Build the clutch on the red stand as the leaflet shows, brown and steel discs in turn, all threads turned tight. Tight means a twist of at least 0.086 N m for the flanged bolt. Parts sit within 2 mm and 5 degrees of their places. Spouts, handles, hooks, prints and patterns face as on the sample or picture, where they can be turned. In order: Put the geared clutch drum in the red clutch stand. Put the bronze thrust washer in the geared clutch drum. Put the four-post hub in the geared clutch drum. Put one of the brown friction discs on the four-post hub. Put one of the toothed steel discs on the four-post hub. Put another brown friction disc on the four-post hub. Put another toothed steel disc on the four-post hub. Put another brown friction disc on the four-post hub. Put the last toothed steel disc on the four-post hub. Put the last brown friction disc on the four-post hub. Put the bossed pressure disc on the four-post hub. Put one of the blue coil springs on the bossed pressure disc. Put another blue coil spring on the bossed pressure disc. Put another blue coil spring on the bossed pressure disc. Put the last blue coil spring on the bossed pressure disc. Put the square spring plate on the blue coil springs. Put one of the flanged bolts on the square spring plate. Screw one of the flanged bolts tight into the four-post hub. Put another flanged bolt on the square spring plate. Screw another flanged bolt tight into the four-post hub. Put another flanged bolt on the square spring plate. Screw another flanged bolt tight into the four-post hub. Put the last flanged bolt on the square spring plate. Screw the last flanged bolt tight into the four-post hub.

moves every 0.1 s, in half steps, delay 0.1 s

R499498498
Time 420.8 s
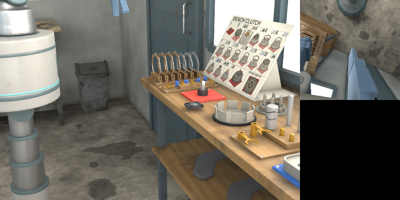C519 R458547710500600500450500587090e404422659

B500498500
B501492500
B502483500
B503473500
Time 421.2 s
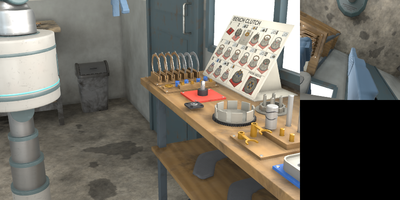C519 R459547708500600500450500587090e406422657

B504465500
B505457500
B506450500
B507443499
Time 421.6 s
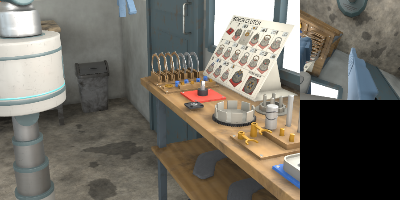C519 R470547694500600500450500587090e416422643

B507438499
B508434499
B508430500
B508427500
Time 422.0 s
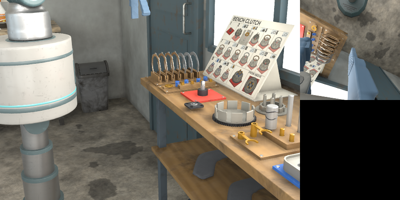C519 R486547672500600500451500587090e433422622

B508426500
B509427499
B509428499
B508429500
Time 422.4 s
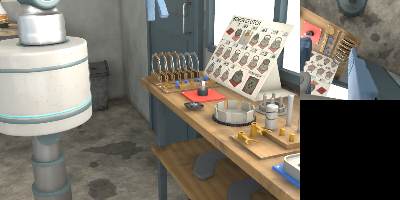C519 R505547647499600500451500587090e451422597

B508432500
B507437500
B507443499
B506449499
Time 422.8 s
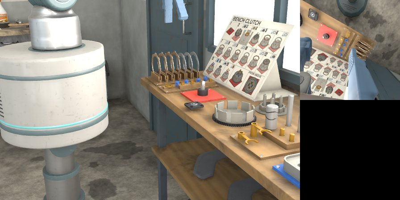C519 R520547625499600500451500587090e467422576

B505455500
B504463500
B503472500
B502481500
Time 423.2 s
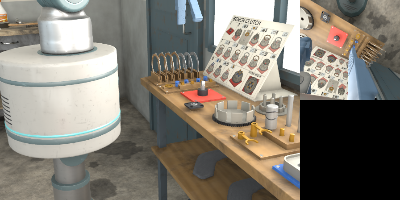C519 R530547612499600500451499587090e476422563

B501489500
hold
hold
hold
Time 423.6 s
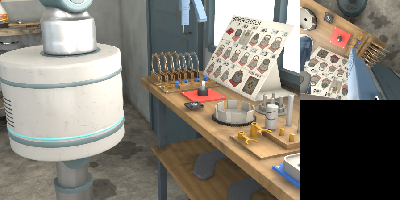C519 R532547610499600500451500587090e478422560

hold
hold
Re500506500
R499496498e498510496
Re496514495
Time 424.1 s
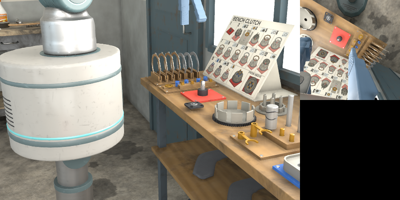C519 R531547610499600500451500587090e477423560

Re496514495
Re495518494
Re494520492
Re492522493
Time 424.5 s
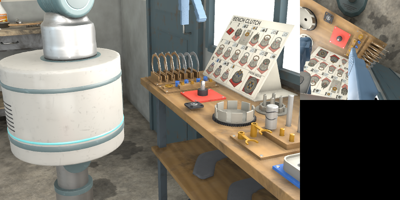C519 R531547611499600500451500587090e476426558

Re491524491
Re491528491
Re490530489
R498496496e490532489
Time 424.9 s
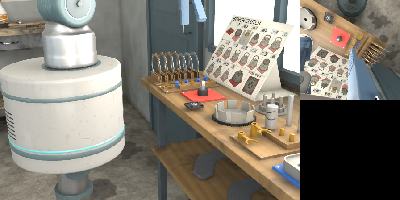C519 R531547611500600500451500587090e473431556

Re489534490
Re490536489
Re490536489
Re491536491
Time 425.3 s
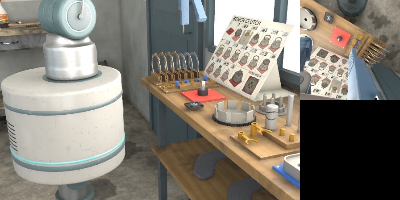C519 R531547610500600500451500587090e470438553

Re491536491
Re491538491
Re492540493
Re492540493
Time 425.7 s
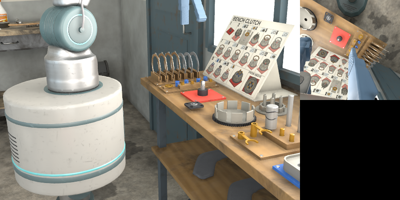C519 R531547610500600500451500587090e468445551

Re492540493
Re493540495
Re495540494
Re496540495
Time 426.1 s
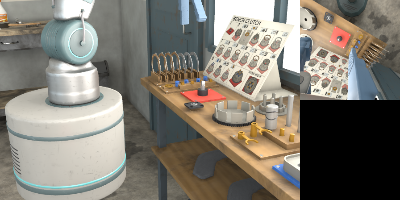C519 R531547610499600500451500587090e465453549

Re496540495
Re496540495
Re496542497
Re496544497
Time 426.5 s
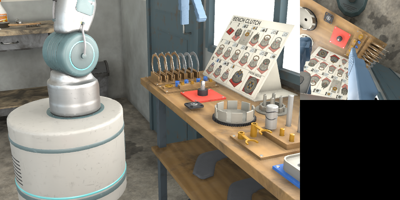C519 R531547610500600500451500587090e464461547

Re499544498
Re499542498
R499498498e499540498
Re500536500
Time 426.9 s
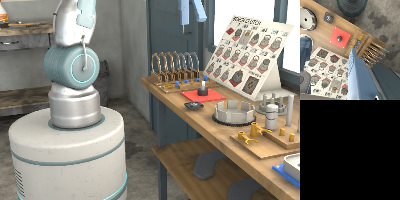C519 R531547610499600500451500587090e463470546

Re501530502
Re501524502
Re503522501
hold
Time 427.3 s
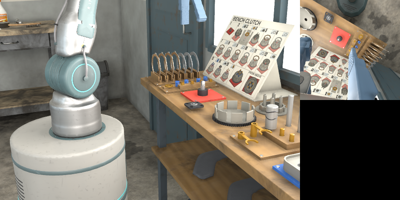C519 R531547610499600500451500587090e463475546

R499500498e504516503
Re504512503
hold
hold
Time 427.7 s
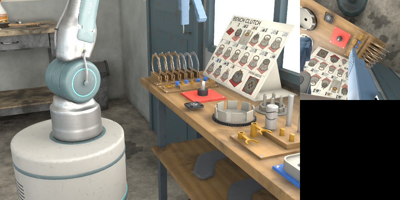C519 R532547611499600500451500587090e463477546

hold
R499502494500500500460
R505510478500500500460
R512520456500498500460
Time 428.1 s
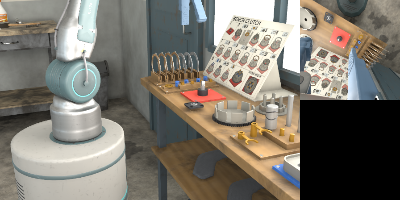C519 R532548609499600500451500587072e462477545

R521538432500496500460
R526556416502496499474
R530568410501494497500
R529572408499492498500
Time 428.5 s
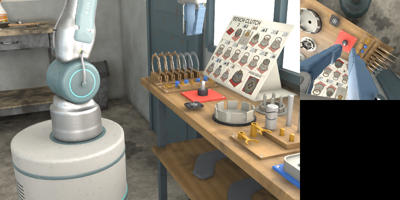C519 R537559594500600501448499585023e461475540

R528574411499492498500
R528576411499492498500
R527576412499490498500
R527578414499490498500
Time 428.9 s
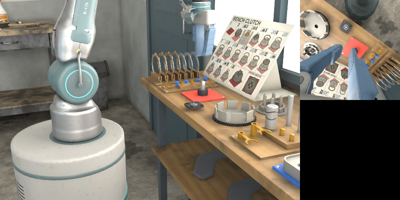C519 R543575575500600501443499582023e464476536

R528578415499492498500
R528578415499494498500
R526574419499494498500
R523568427499494498500
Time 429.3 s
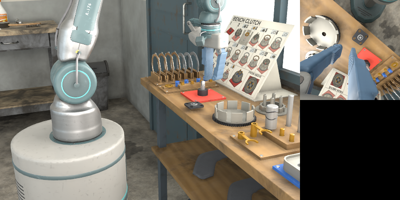C519 R549592558500600502438499579023e471477534

R518552445
R511536464
R505516482
R499504494
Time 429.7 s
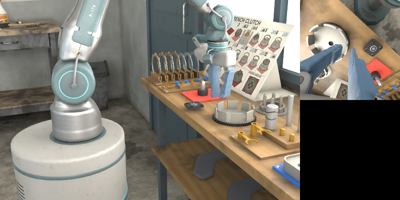C519 R552600550500600502437499578023e477479533

hold
hold
R498496501500498500500
hold
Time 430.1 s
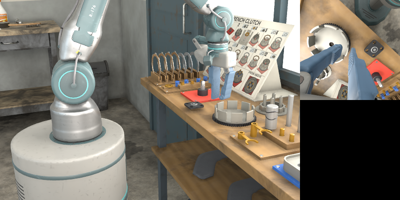C519 R552600549501600501437499577023e476479533

R502508504
R509524509
R510538511
R505544506
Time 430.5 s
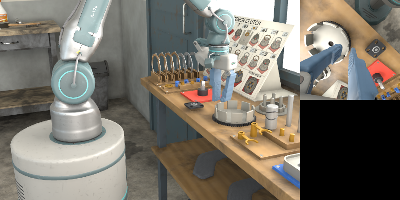C519 R554605551500600501437499577023e481481534

R500536500502498499500
R502524495
R503512492
hold
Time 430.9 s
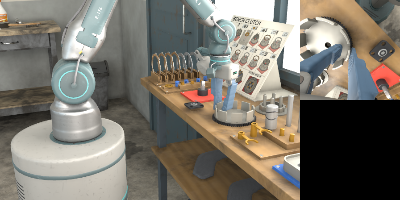C519 R554611550500600502436499577023e485483534

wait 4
R497496499
hold
R496496497
R497496499
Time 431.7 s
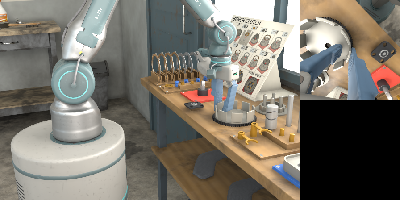C519 R554611550501600502436499577023e484483534

hold
R498498501500500500477
hold
hold
hold
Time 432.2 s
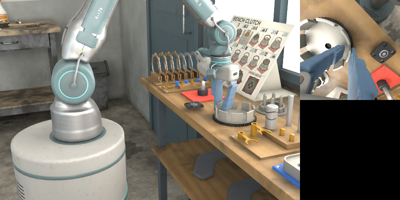C519 R554611550500600502436499577006e484483534

hold
hold
R495476507
R493452517
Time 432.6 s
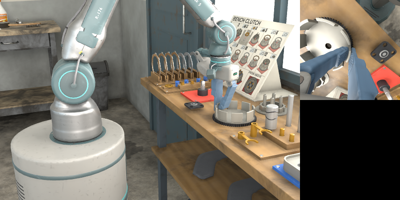C519 R554611550501600502436499577006e484482534

R488430539
R481422562
R473428586
R469442597
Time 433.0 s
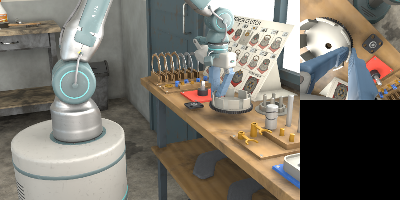C519 R551598559500600502436498577006e475479536

R468456604499498498500
R467466607
R466474609499498498500
R464480610
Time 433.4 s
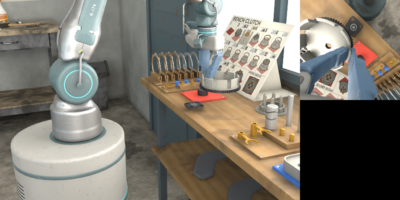C519 R545590581500600502436498576006e471479542

R465488608499498498500
R469492601
R474498581
R480500560
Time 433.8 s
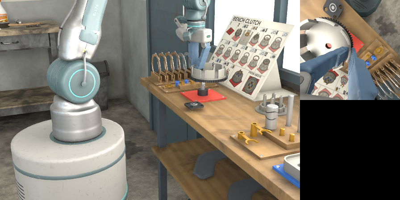C519 R538589603500600501435499576006e472481550

R489506536
R494510516
R499506503
hold
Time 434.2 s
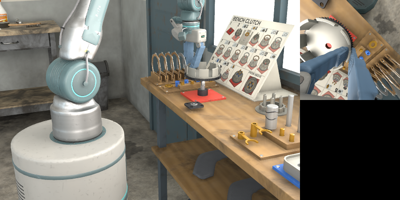C519 R536592610500600502435498576006e473482553

hold
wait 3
R500494496
R500494496498498496500
hold
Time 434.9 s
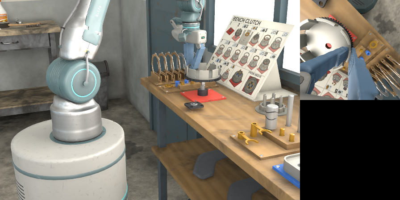C519 R537592609500600502434498575006e473482553

hold
R499506498495500498500
R497518499493500499500
R498524501
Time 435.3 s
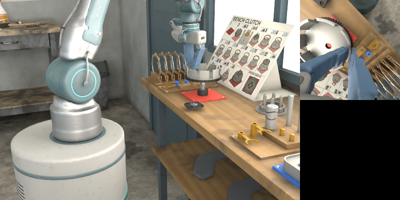C519 R537594609500600500434500575006e474483555

R497524499
R498524496
R498526496
R498524496
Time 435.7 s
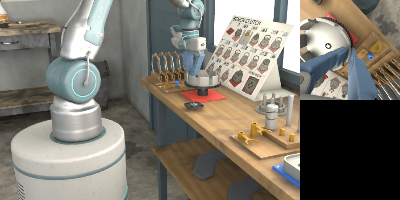C519 R536600610500600500434500575006e476484557

R498518496
R498506496
R498498496
hold
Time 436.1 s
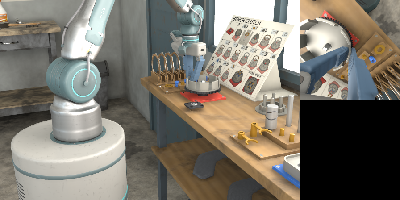C519 R536603610500600500434500575006e477485558

hold
R499498498500500500514
hold
hold
hold
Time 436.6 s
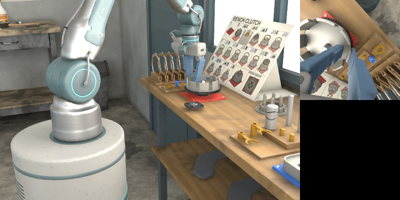C519 R536603610500600500434500575020e477485558

R499492498
R497480499
R496464500
R496452500
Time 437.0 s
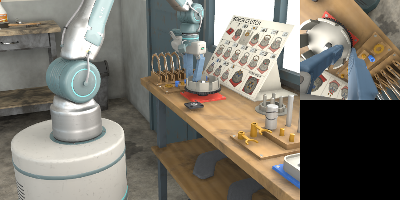C519 R536600610500600500434500575020e476484557

R490452507501504502500
R477462518504510503500
R455478535506524504500
R432494553510542506500
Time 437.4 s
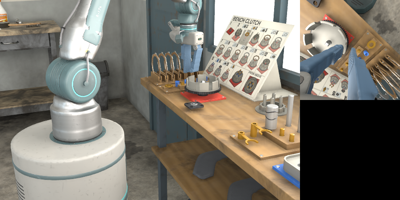C519 R532593614499600502440498580020e472482555

R422514564512554507500
R424536563516558506500
R439550549513550505500
R461548530511534504500
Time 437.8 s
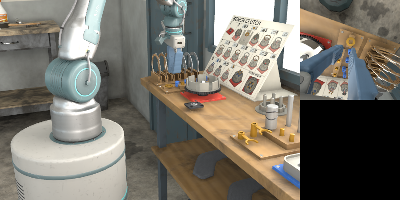C519 R517599626498599511474489596020e468482558

R482534513507518501500
R493516503
hold
hold
